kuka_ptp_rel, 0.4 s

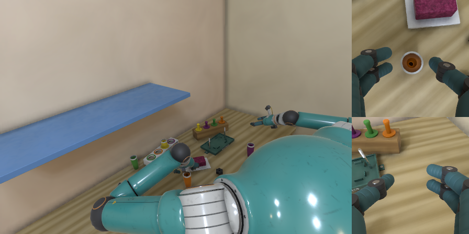R joints 12 74 -3 116 29 -40 139, 555 -429 146, 87 0 -49, 0 -100 0, 43, tips 0 -30 145, 12 29 147, -12 30 147. L joints 62 56 -48 133 -135 83 -36, 456 107 121, 49 -25 -84, -45 -89 0, 49, tips 0 34 146, 12 -32 147, -12 -32 147. Torso joints 442. Base. Camera -176 367 745, 83 -33 -45, -42 -90 -12

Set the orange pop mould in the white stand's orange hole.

R: GRIP(43.1)
L: PTP_REL {A1 -3.73, A2 -1.93, A3 -3.51, A4 -2.54, A5 -6.40, A6 -3.55, A7 -0.47}
L: GRIP(31.8)
L: SET_thumb({thumb_x 0.0, thumb_y -5.3, thumb_z 0.1})
L: SET_index({index_x 0.0, index_y 4.9, index_z 0.0})
L: SET_middle({middle_x 0.0, middle_y 4.9, middle_z 0.0})
